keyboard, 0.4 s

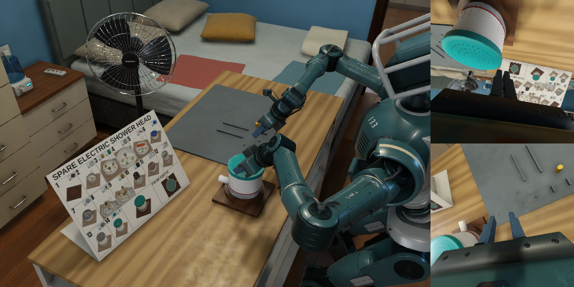R 157 861 1174, -46 85 25, 63 12 77, 29. L 71 830 936, -53 74 41, -62 -1 -78, 4. Base. Camera 1802, 0 61 79, 100 0 0

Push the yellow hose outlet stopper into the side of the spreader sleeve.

R> d7 f24 w81 k9 e10 l8 L> d12 f4 w19 k1 e7 l1 x4
